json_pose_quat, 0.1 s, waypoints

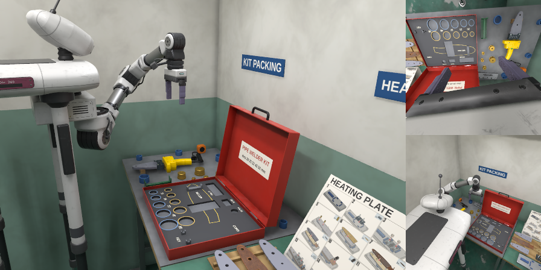R 550 -111 429, -1 0 -100, 0 100 0, 110. Base. Camera -6 -1250 676, 49 82 -30, 86 -51 1
{"arm": {"position": [0.550, -0.111, 0.429], "rotation": [0.007, 0.000, -1.000, -0.001], "gripper": 0.110}, "base": [0.000, 0.000, 0.000]}

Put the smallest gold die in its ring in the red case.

{"arm": {"position": [0.582, -0.096, 0.339], "rotation": [0.000, 0.000, -1.000, 0.000], "gripper": 0.044}}
